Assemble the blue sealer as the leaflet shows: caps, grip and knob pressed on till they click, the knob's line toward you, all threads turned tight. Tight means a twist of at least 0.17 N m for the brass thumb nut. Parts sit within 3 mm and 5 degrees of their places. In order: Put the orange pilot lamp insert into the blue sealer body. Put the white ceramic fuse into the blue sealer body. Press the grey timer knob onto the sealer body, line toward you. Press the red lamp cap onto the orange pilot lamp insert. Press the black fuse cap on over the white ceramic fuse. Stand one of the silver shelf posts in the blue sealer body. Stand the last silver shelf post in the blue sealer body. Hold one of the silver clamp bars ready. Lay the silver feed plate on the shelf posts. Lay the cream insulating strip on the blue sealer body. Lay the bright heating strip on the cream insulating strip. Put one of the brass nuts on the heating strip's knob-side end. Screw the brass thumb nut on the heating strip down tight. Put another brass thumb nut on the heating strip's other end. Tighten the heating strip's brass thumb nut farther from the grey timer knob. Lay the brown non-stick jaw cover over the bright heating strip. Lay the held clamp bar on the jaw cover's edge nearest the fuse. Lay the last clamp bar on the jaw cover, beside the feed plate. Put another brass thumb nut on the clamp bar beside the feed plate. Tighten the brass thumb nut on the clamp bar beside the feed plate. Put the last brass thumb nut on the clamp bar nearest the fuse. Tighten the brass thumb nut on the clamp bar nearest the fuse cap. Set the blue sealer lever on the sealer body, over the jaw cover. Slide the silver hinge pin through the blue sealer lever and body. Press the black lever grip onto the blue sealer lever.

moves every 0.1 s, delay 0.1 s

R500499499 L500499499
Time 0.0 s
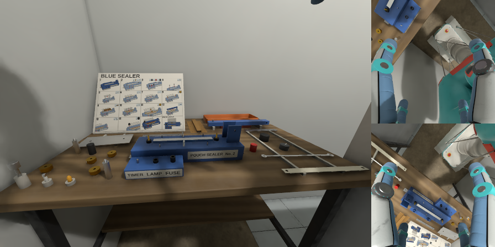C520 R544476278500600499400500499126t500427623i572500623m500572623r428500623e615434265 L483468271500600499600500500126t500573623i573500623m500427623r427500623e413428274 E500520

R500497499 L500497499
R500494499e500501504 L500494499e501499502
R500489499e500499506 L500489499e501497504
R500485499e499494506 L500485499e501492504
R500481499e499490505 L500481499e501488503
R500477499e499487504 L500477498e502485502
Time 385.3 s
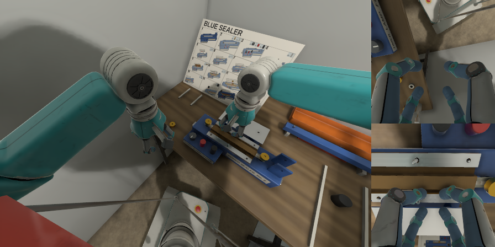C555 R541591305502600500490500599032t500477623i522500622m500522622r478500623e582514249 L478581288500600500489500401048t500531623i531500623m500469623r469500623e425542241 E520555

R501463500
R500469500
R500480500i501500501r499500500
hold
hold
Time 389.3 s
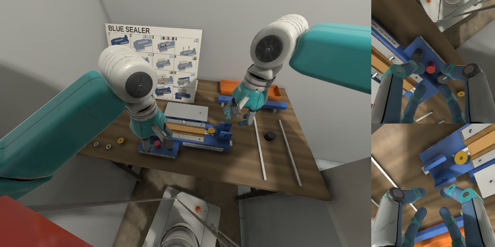C555 R541576305502600500490500599034t500476623i524500623m500523623r477500623e587511250 L478580288500600500489500401037t500525623i525500623m500475623r476500623e425542241 E520555

Lt500497499i495500498m500506498r505500498
R501499499 Lt500500501i500500501m500500501r498500501
L497500503500501500500i501500501m500499501
L492501507500503500500t500501501m500498501e499500499
L486502512500506501500e499500498
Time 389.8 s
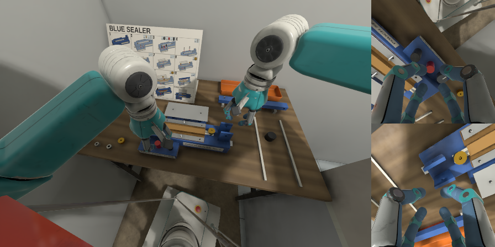C555 R541576305502600500490500599034t500476623i524500623m500523623r477500623e587511250 L477580289500600500488500401032t500523624i523500623m500478623r478500623e424542241 E520555

R500499499 L480504515501509501500e498500498
L472505519501511502500e495500497
L465506521500512502500e494500497
L460506521500514502500e494499497
L455507521500515503500e494499496
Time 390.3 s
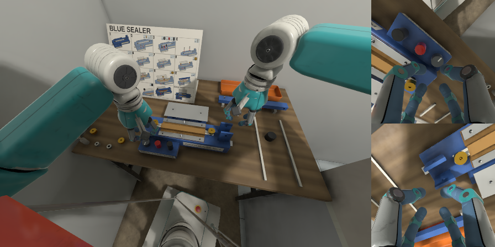C555 R542576305502600500490500599034t500476623i524500623m500523623r477500623e587511250 L463583299497600501470500405033t500523624i523500623m500477623r477500623e422542240 E520555

L451507519500516504500e494499495
L449506515499516504500e493500495
L448506512499516504500e492500495
L449505509499515504500e493499495
L451503505498514504500e494499495
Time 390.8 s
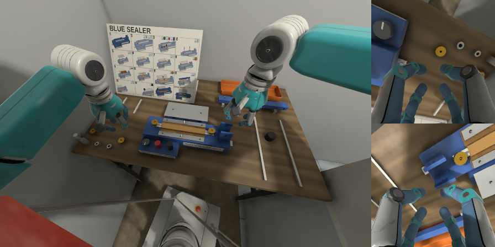C555 R541576305502600500490500599034t500476623i524500623m500523623r477500623e587511250 L439587307492600502446497416033t500523624i523500623m500477623r477500623e419542238 E520555

L457502502498512503500e495499495
L463502500498511503500e495499496
L471501499499509503500e496499496
L480500499499506502500e498500497
L490499499
